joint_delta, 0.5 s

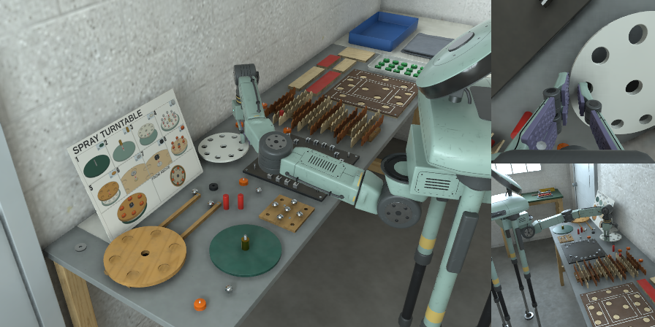R joints 8 96 78 60 -90 -104 172, 727 -402 50, -1 0 -100, 88 47 -1, 11. Torso joints 604. Base. Camera 394 1103 992, 18 -81 -56, -98 -21 -1

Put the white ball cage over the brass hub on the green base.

R334554488756388497431489 T501 B500500500
